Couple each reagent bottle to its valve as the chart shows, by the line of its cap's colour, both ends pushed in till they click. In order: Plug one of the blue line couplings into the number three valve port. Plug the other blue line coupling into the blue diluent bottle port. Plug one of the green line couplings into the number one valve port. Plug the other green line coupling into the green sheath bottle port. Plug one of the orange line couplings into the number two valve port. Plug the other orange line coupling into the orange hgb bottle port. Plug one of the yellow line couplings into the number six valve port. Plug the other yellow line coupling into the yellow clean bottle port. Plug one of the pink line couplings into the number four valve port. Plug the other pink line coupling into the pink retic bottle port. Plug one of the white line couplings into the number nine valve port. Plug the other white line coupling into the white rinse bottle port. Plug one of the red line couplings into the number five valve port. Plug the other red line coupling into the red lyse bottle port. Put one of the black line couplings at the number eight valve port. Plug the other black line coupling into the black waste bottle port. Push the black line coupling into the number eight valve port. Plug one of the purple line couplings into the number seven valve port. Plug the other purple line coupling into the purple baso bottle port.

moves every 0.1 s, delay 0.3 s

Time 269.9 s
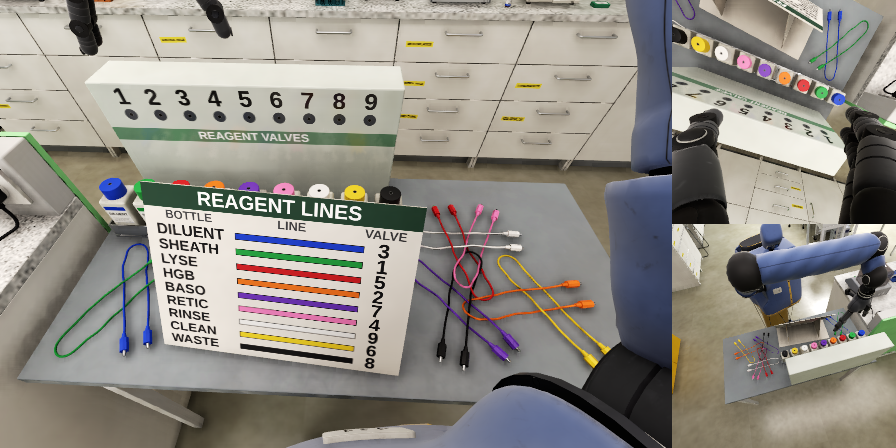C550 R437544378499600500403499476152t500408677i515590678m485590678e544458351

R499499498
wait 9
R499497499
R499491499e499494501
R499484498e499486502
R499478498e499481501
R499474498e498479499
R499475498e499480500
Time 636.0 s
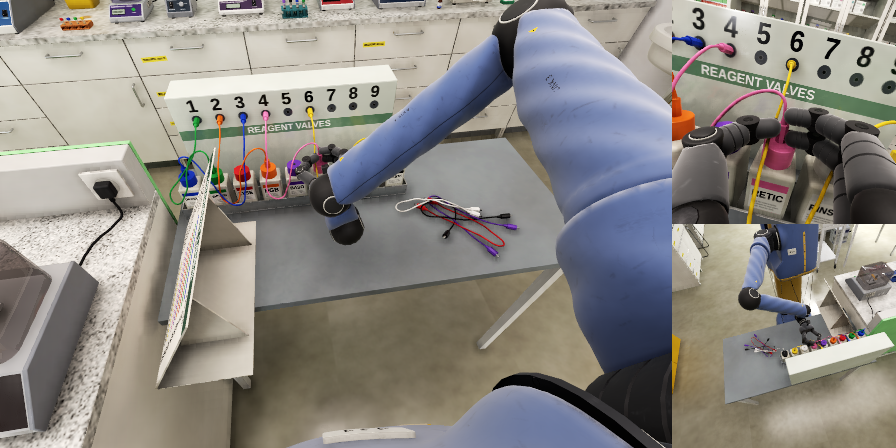C550 R491638426476497597596484524003t500485659i515509660m485512661e578551386

hold
R499504499
R499501499
R499500499
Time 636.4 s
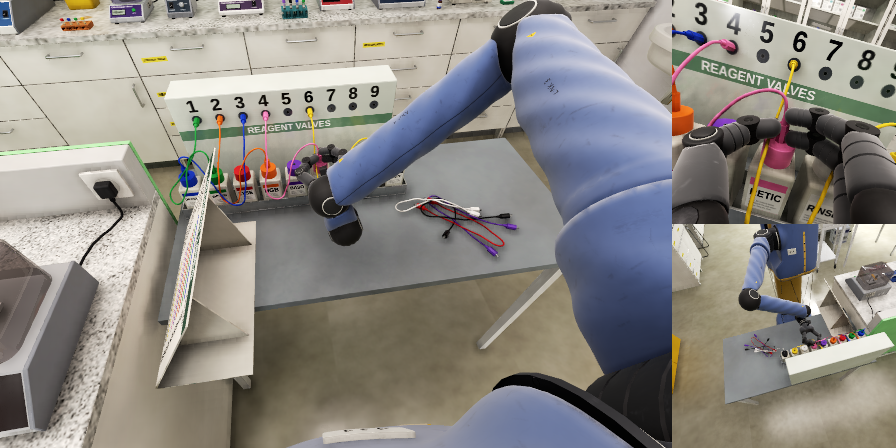C550 R490638427476496597595480523004t500485659i515510660m485512661e578553387

R499499499
hold
hold
Rt500516489i500487492m500485491
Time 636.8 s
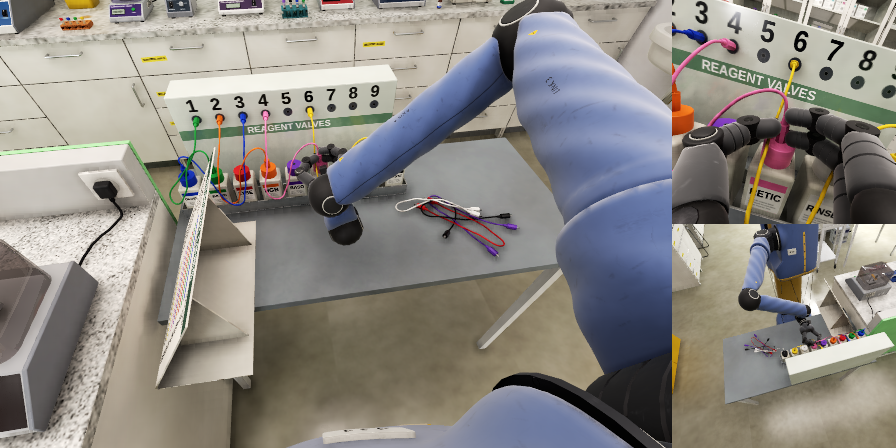C550 R491638426476497597595480523003t500485659i515510660m485512661e579552386

Rt500506495i500498496m500495495
Rt500494500i500509499m500507498
Rt500490500i500513500m500511499
Rt500489501i500514501m500512500
Rt500490500i500508501m500508500
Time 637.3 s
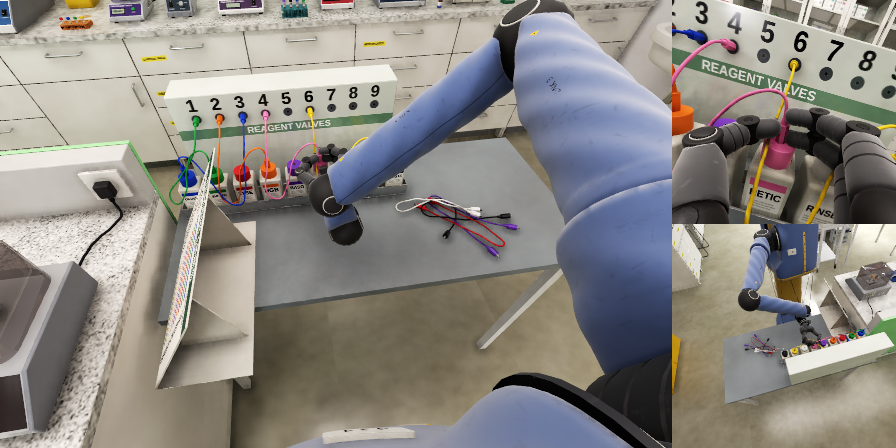C550 R491638426476497597595480523005t500485658i515511660m485513661e579552386

Rt500495500m500503500
Rt500499500
Rt500502500i500499500m500499500
hold
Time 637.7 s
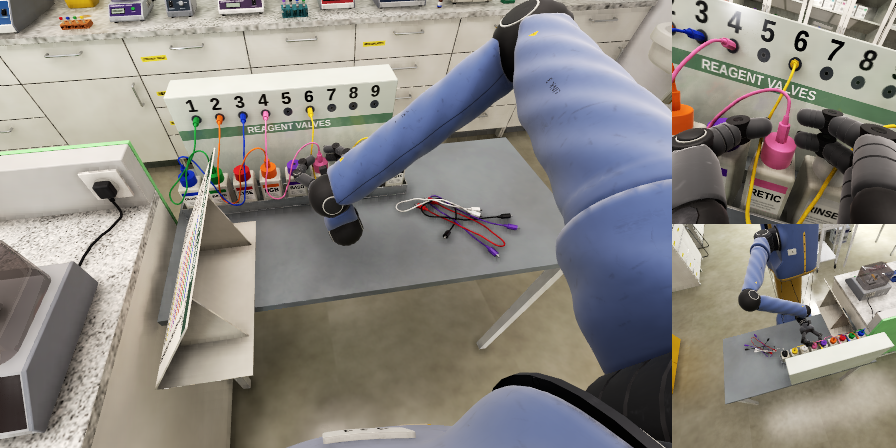C550 R491638426476497597595479523029t500473658i515524660m485524660e579553385

R500498498
R500498496
R501497492
R502496488
R503491485498500500500
R503485483496501499500
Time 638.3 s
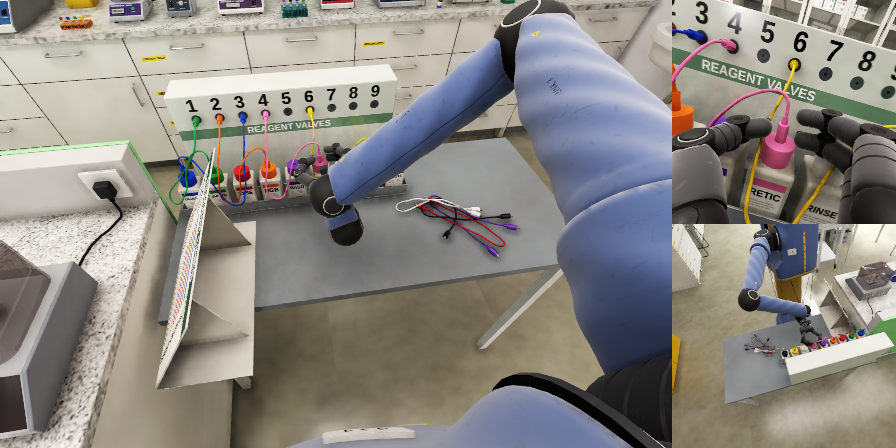C550 R491638425476497597595479523026t500475658i515523660m485524660e580553385

R503478484493502498500e527490494
R503471487489502498500
R502470488486502501500
R504477488484503505500
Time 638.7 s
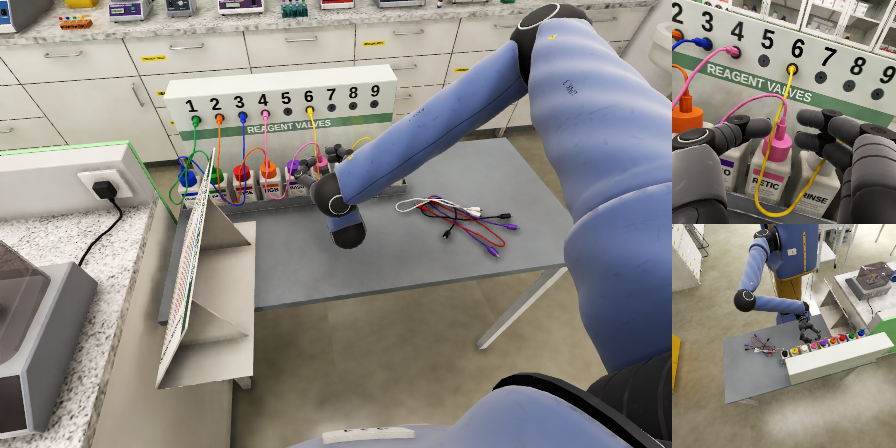C550 R492634420477500597595479523026t500475658i515523660m485524660e588554383

R504485490485502508500e546504481
R502493492490500508500e519482492
R497496492494498507500e496467503
R496497493495499506500e492465504
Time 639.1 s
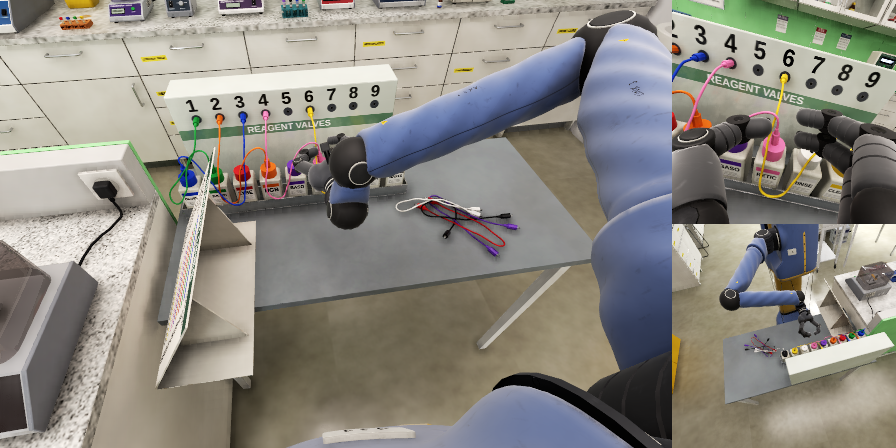C550 R494624416482520596597486521026t500475658i515523660m485523660e611557376

R498497494496500505500e495470502
R502499494495501506500e498473500
R501499494495500506500e496471502
R500499495495500505500e488456503
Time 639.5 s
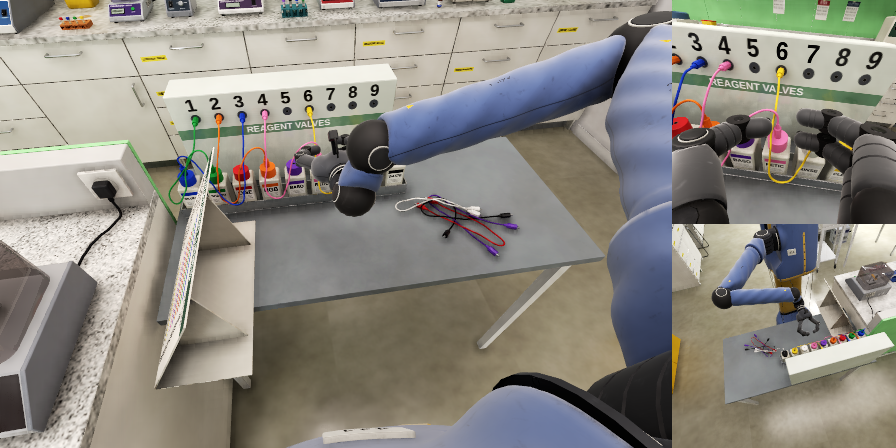C550 R495623414479529593598499522026t500475658i515523660m485523660e617553373

R499499495495500505500e483444503
R498500495495500505500e477437502
R499500495495500504500e473435499
R503498497496501504500e476439494
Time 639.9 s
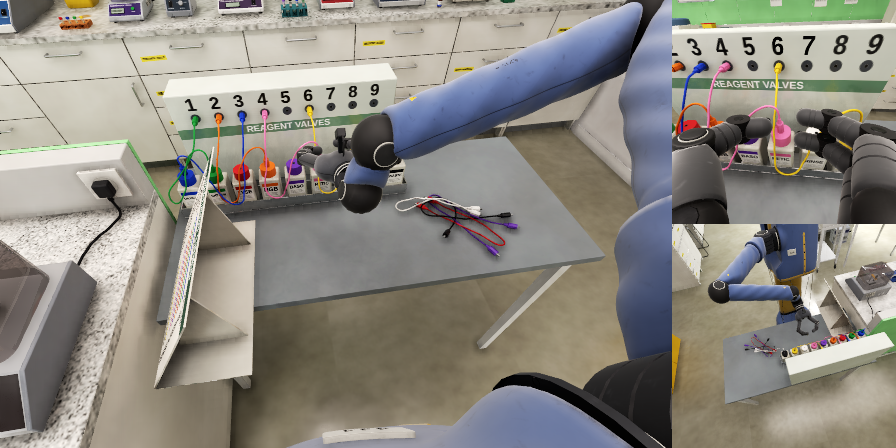C550 R496623412476533591597510522026t500475658i515523660m485523660e614540373

R504499497496501503500
R503500497496500504500
R502500497496500504500e500473490
R499498497496499504500e519496491
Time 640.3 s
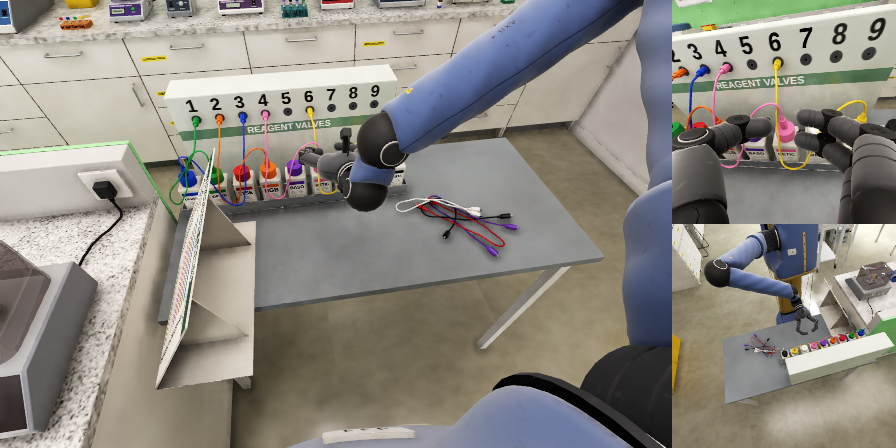C550 R497624411474536590596519520026t500475658i515523660m485523660e604514373

R501500496496499504500e528511492
R500498497497499505500e526510492
R499498497497500505500
R499498497497500505500
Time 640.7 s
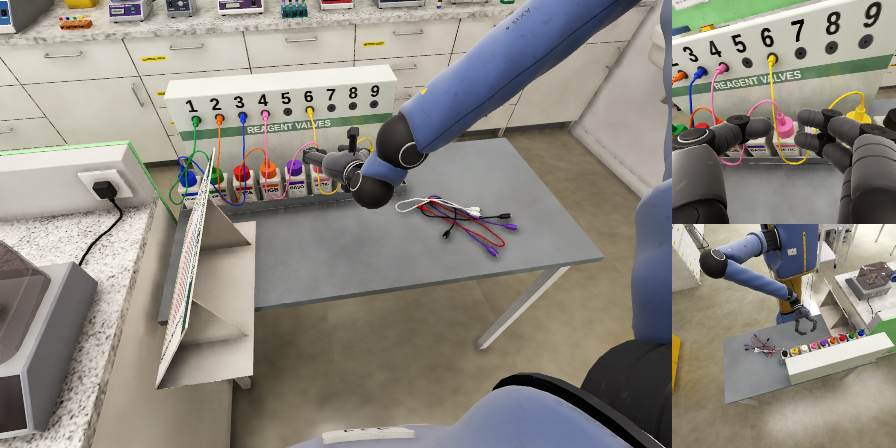C550 R499625410472540587595526519026t500475658i515523660m485523660e607507370

R501500495493499510500e535513487
R506502493488498517500e557524477
R511502492485500520500e562530471
R513502493485503519500e561536469
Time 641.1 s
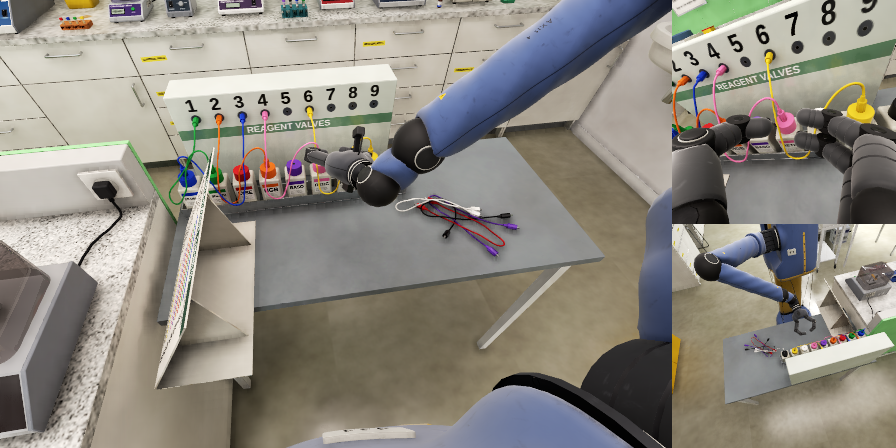C550 R499626409469541585592534517026t500475658i515523660m485523660e614510367

R512503495485506516500e548533473
R512500497486508513500e536525477
R512499497487509511500e530523480
R512499497488510512500e529527480
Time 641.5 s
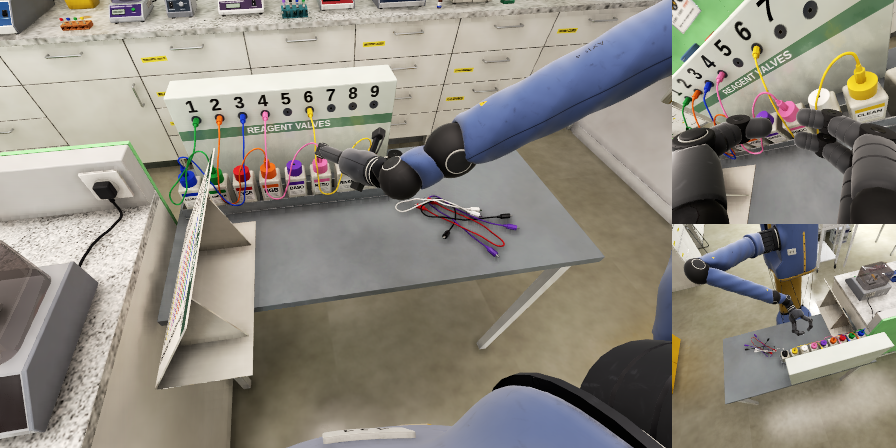C550 R503628407458548577580560506026t500475658i515523660m485523660e636522357

R513499498490510513500e529532479
R514500498492509513500e529532477
R514500497494509513500e527528476
R512499497496508514500
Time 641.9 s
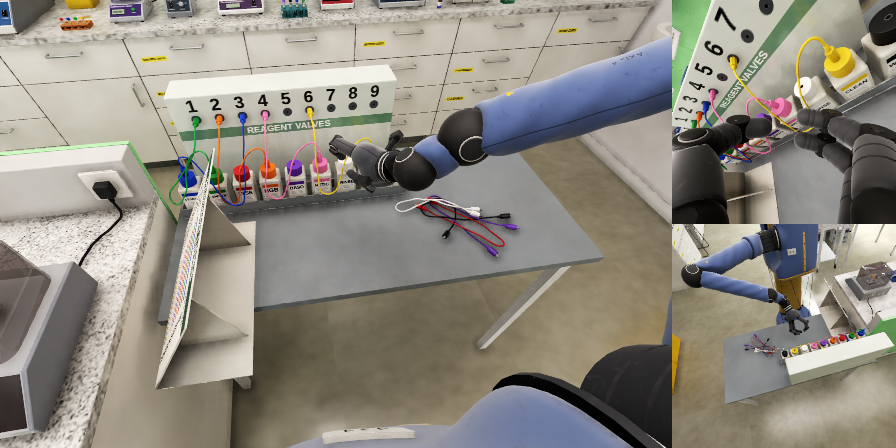C550 R510628406458554573563575480026t500475658i515523660m485523660e652536346

R512499497498508514500
R512500497500508514500
R513500497501508513500
R514500498502508512500
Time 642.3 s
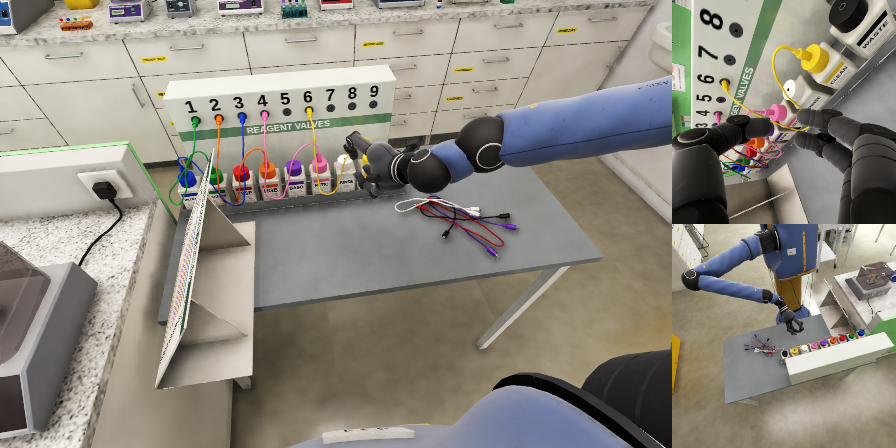C550 R515629405457552574545583467026t500475658i515523660m485523660e660544339

R515499498501510510500
R517498499499512507500e508513487
R515498499496513505500e505506492
R513498500495512503500
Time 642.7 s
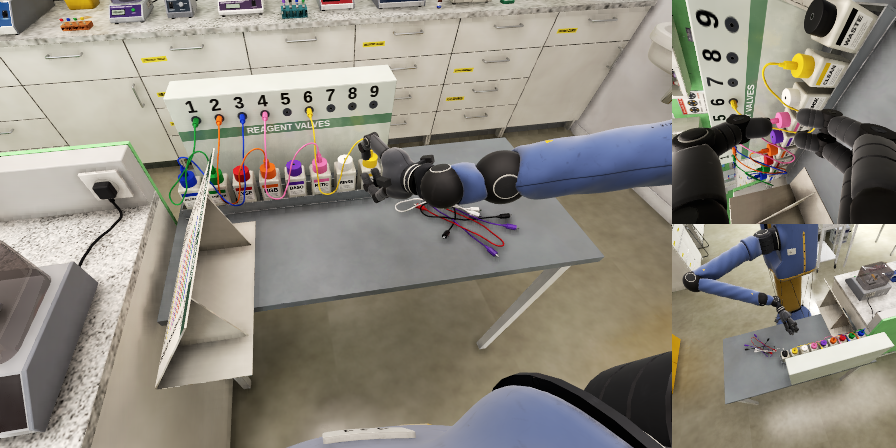C550 R521629404458544579523590462026t500475658i515523660m485523660e667553330

R512497501494512502500
R511497500494512502500
R511497500495511502500e490485513
R511497500495510503500e489488514
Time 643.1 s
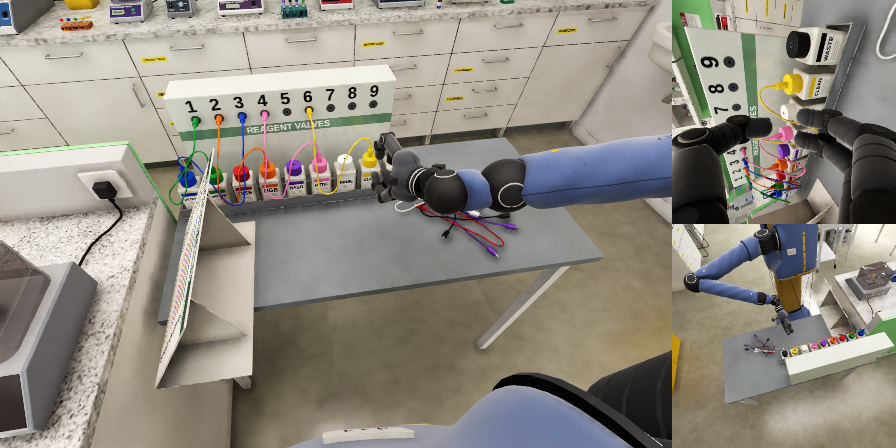C550 R528629404469545584508589455026t500475658i515523660m485523660e668556328

R510498500495510503500e483485520
R511498501495511503500e477478528
R512497502495512503500e472474531
R513497502495513504500e471475530
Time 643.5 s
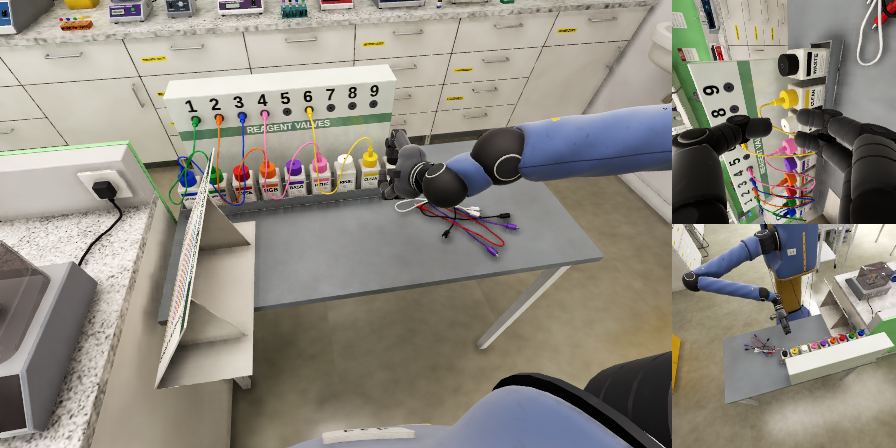C550 R534628405479550584495585448026t500475658i515523660m485523660e665549333

R513497502495514505500e468472530
R516497502495516506500e465468529
R518496502496517507500e467470525
R519496502497519508500e468471522
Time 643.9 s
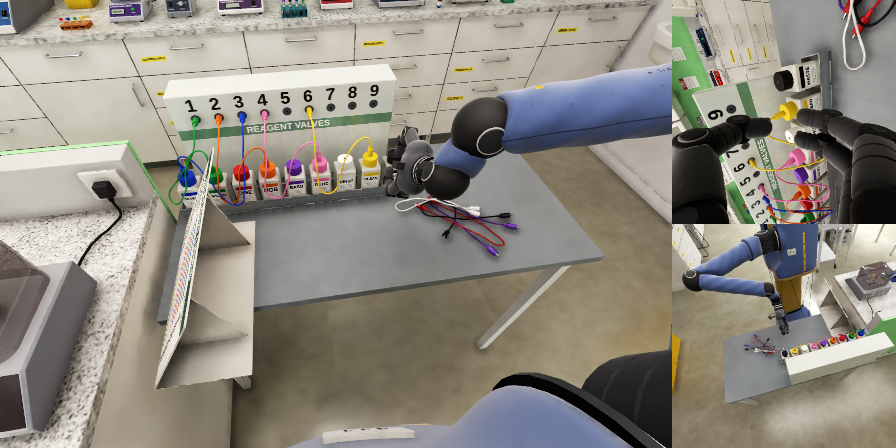C550 R539628405489555583480581444026t500475658i515523660m485523660e656541343

R520496502497522509500e465463522
R521495503495524510500e461456518
R521494503494526509500e461452514
R522494502492529509500e469452507
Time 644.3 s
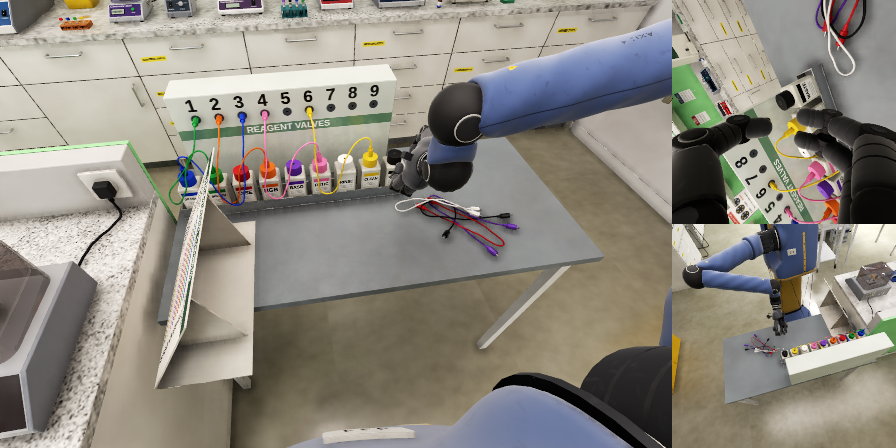C550 R547627406500559581457573447026t500475658i515523660m485523660e644530352

R523494502489531511500e477449496
R525493502488531512500e491454486
R526492502488531513500e508475482
R525493502489531515500e525496480
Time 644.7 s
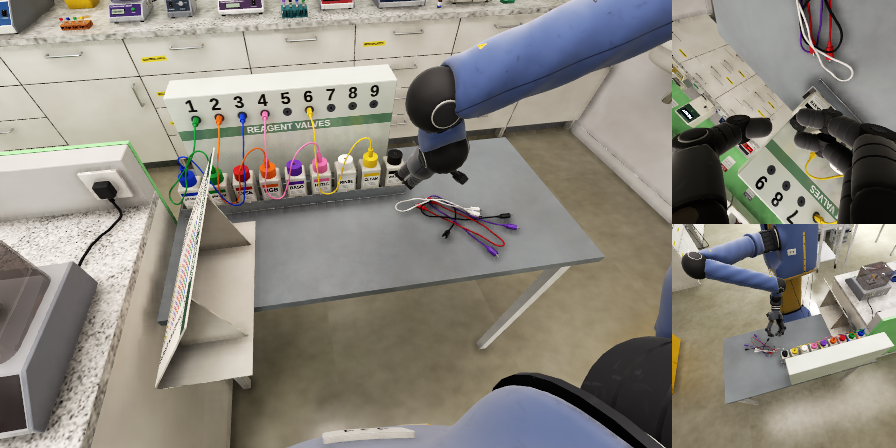C550 R558626407518567572428559464026t500475658i515523660m485523660e630510357

R526494503491531516500e533508479
R525496503493530516500e535513479
R524499502495529515500e532515481
R522504501495529513500e525516486
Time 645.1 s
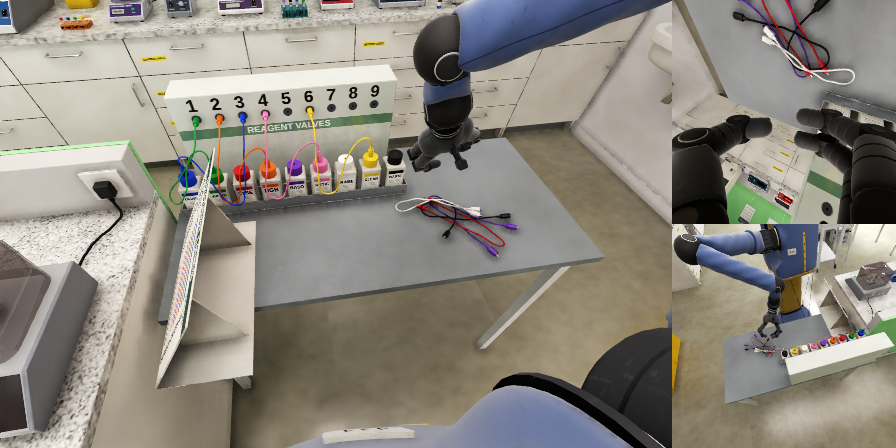C550 R571625407530584545406534500026t500475658i515523660m485523660e637499348

R520510501495530511500e518517492
R520515501495531510500e513518496
R519519501495531509500e511519498
R519521500496531509500e512521497
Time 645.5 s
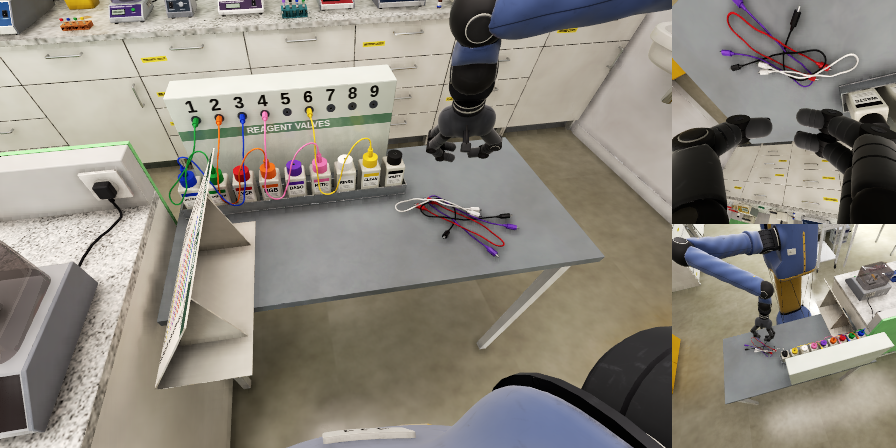C550 R581627408526593525410514541026t500475658i515523660m485523660e647506342

R519521499497531509500e519530493
R520520499498531509500
R520521499499530510500
R518521499500528510500
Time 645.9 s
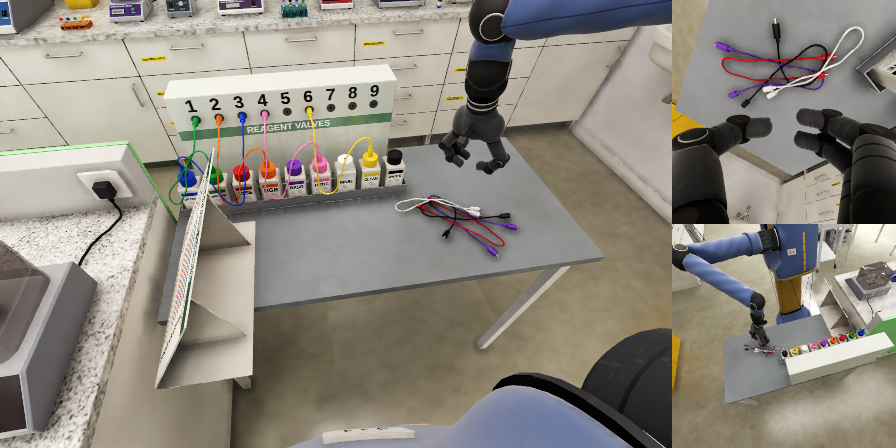C550 R588635408520598509434507574026t500475658i515523660m485523660e651511340

R516523498501526509500
R512525499502520506500
R507528499502513504500
R503528499501507502500e506523498
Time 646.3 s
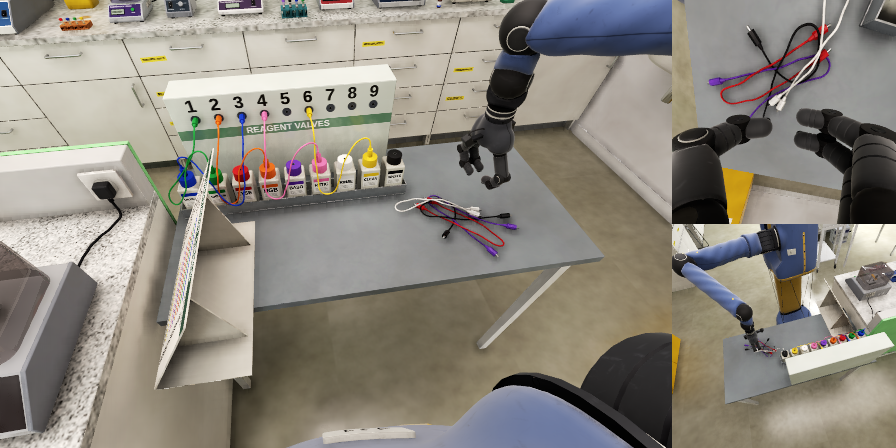C550 R597645408507600499474503596026t500475658i515523660m485523660e660524334

R501526499501502501500e503523501
R500520499e502517500
R499511499e501512500
R499504498e501509500
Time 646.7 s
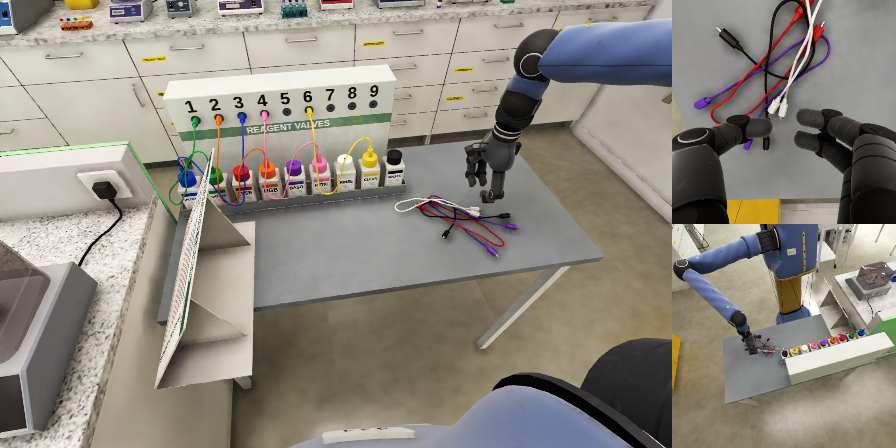C550 R601658408501600500496500600026t500475658i515523660m485523660e665534331

hold
hold
hold
hold
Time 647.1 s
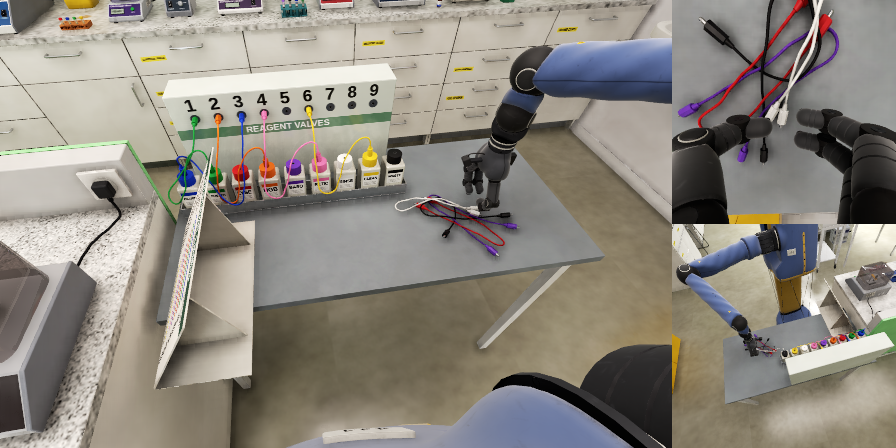C550 R601664408500600500496500600026t500475658i515523660m485523660e665539331

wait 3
R498500502t500498500i500502500m500502500
R496504505
R494508508i500502500
R493510509
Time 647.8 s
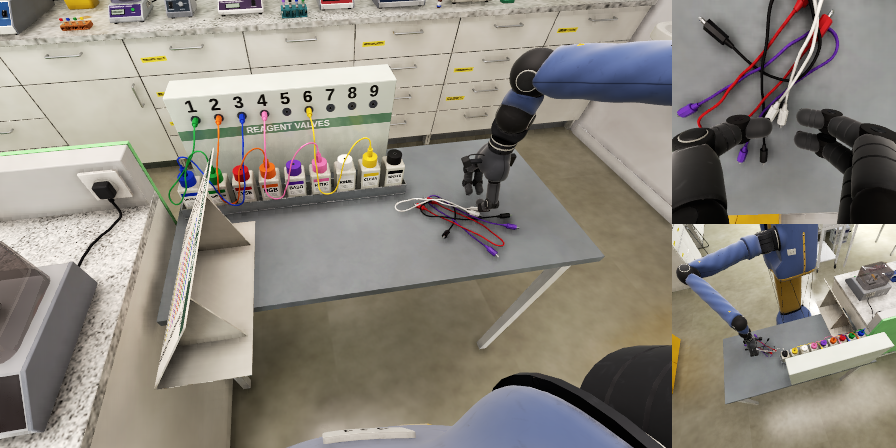C550 R601665408500600501496499600026t500475658i515523660m485523660e666539331

R494511509499500500500
R495510508
R496509504
R498507500
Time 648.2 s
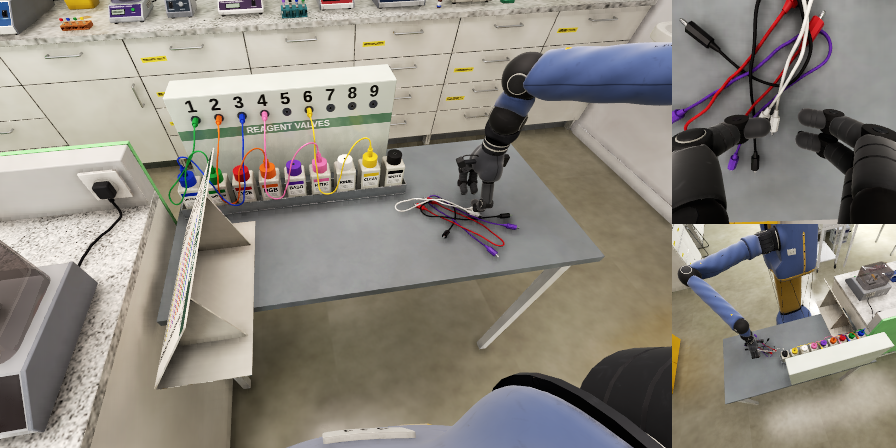C550 R599669412500600500496500600030t500473658i515525660m485525660e662540335

R501504499
R504503499
R507501500e503509497
R509499500e505511495
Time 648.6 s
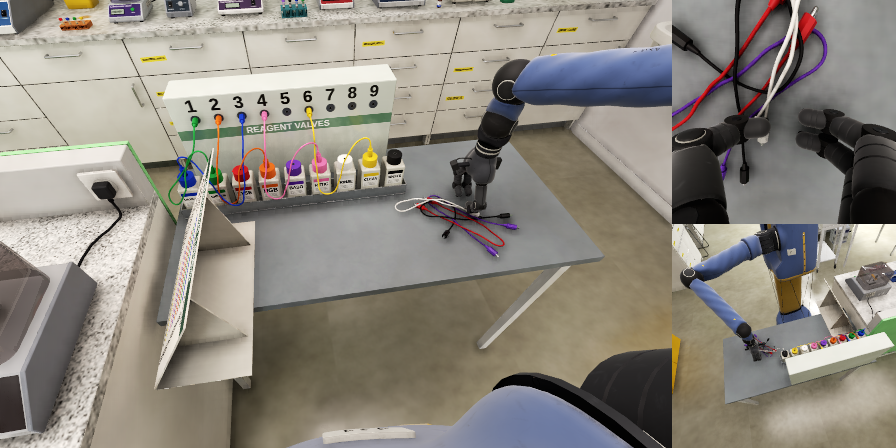C550 R598673414500600499496501600030t500473658i515525660m485525660e660541338

R510499500t500500501
R510499501
R510499502
R510499502t500499501
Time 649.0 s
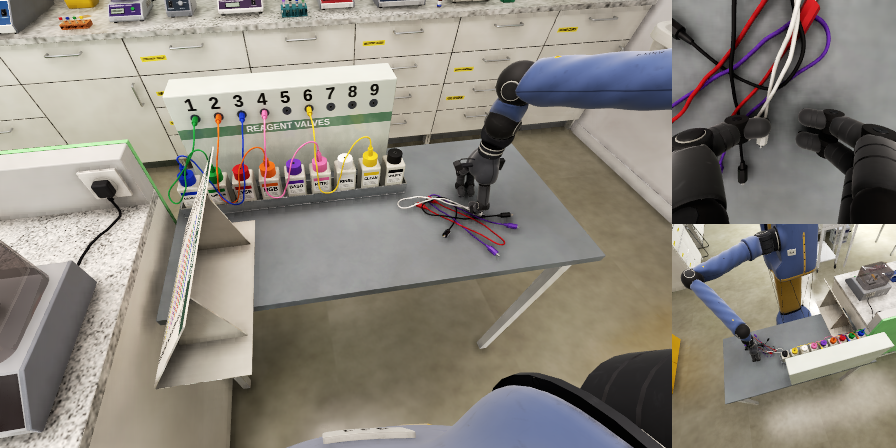C550 R601674414500600499496501600030t500473658i515525660m485525660e662544336

R509499502
R509499503
R510499503t500499501
R509499503
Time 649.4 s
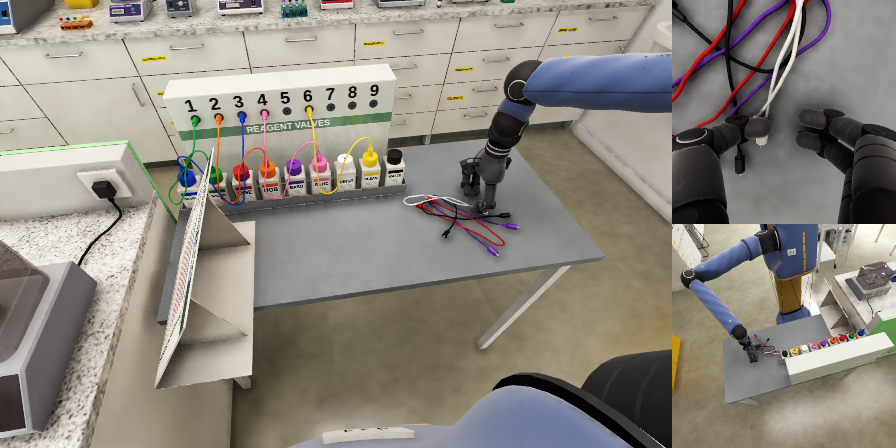C550 R605674416500600499496501600029t500474658i515525660m485525660e663544335

R506496502
R503492500
R501489497
R501488494
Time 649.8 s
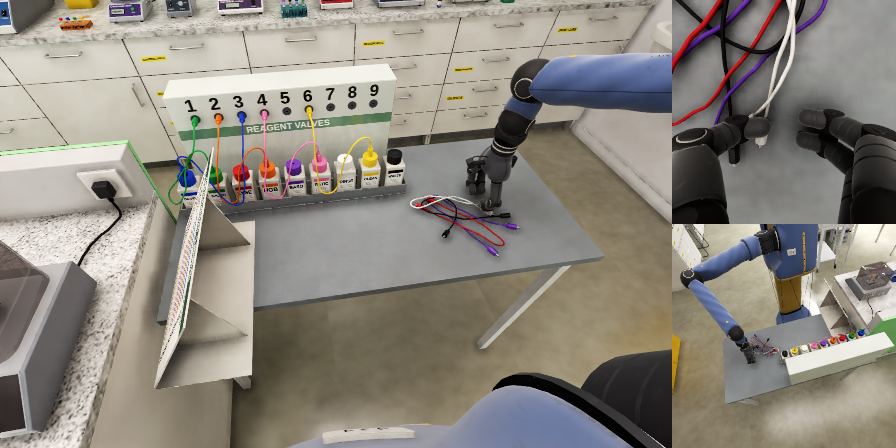C550 R610674417500600499496501600030t500473659i515525660m485525660e663544334

R503489489t500500499
R505491485
R505493487
R503495490e504498495
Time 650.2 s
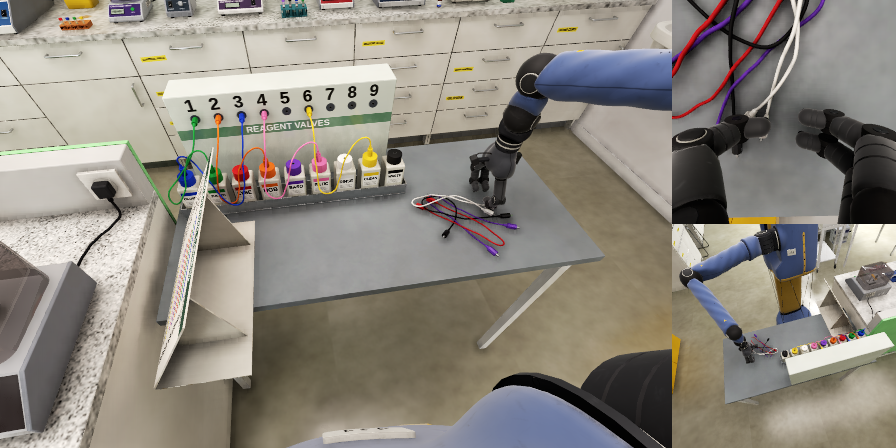C550 R611671416500600500496500600030t500473659i515525660m485525660e665544332

R501497495
hold
hold
hold
